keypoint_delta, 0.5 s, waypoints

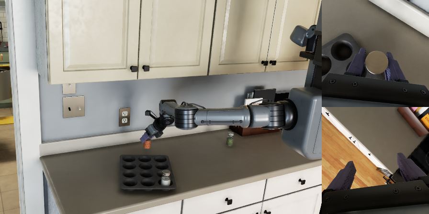R 978 453 1754, -44 85 29, 16 -25 96, 94. L -31 759 1746, -48 78 41, 64 0 77, 44. Base. Camera 887, 2 31 95, 100 -6 0

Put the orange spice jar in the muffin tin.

R500500500 L429521431483499486502499496
